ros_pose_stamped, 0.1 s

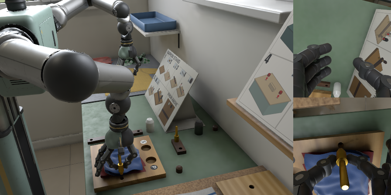R 345 -266 74, -7 -1 -100, -99 -11 7, 12, tips 0 -16 144, 23 78 145, 0 14 146, -23 78 145. L 424 297 192, 0 -1 -100, 97 24 0, 36, tips 0 28 145, 23 -26 147, 0 -26 146, -23 -26 147. Base. Camera 377 -990 662, 9 90 -43, 99 -12 -6
right_pose: {position: {x: 0.3451, y: -0.2663, z: 0.0737}, orientation: {x: 0.744, y: -0.667, z: -0.023, w: 0.026}}
right_gripper: {position: 0.0122}
right_thumb: {thumb_x: 0.0000, thumb_y: -0.0164, thumb_z: 0.1441}
right_index: {index_x: 0.0230, index_y: 0.0782, index_z: 0.1451}
right_middle: {middle_x: 0.0000, middle_y: 0.0135, middle_z: 0.1457}
right_ring: {ring_x: -0.0230, ring_y: 0.0778, ring_z: 0.1449}
left_pose: {position: {x: 0.4236, y: 0.2970, z: 0.1924}, orientation: {x: 0.616, y: 0.788, z: -0.001, w: 0.003}}
left_gripper: {position: 0.0361}
left_thumb: {thumb_x: 0.0000, thumb_y: 0.0278, thumb_z: 0.1452}
left_index: {index_x: 0.0230, index_y: -0.0259, index_z: 0.1467}
left_middle: {middle_x: 0.0000, middle_y: -0.0260, middle_z: 0.1465}
left_ring: {ring_x: -0.0230, ring_y: -0.0258, ring_z: 0.1467}
base: {forward: 0.0000, left: 0.0000, turn_left: 0.000}

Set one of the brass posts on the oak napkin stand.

right_pose: {position: {x: 0.3450, y: -0.2686, z: 0.0720}, orientation: {x: 0.744, y: -0.667, z: -0.024, w: 0.024}}
right_gripper: {position: 0.0000}
right_thumb: {thumb_x: 0.0000, thumb_y: 0.0031, thumb_z: 0.1354}
right_index: {index_x: 0.0230, index_y: 0.0787, index_z: 0.1451}
right_middle: {middle_x: 0.0000, middle_y: -0.0155, middle_z: 0.1307}
right_ring: {ring_x: -0.0230, ring_y: 0.0786, ring_z: 0.1448}
left_pose: {position: {x: 0.4238, y: 0.2970, z: 0.1923}, orientation: {x: 0.616, y: 0.788, z: -0.002, w: 0.003}}
left_gripper: {position: 0.0365}
left_thumb: {thumb_x: 0.0000, thumb_y: 0.0285, thumb_z: 0.1449}
left_index: {index_x: 0.0230, index_y: -0.0258, index_z: 0.1468}
left_middle: {middle_x: 0.0000, middle_y: -0.0264, middle_z: 0.1462}
left_ring: {ring_x: -0.0230, ring_y: -0.0264, ring_z: 0.1466}
base: {forward: 0.0001, left: -0.0001, turn_left: 0.000}
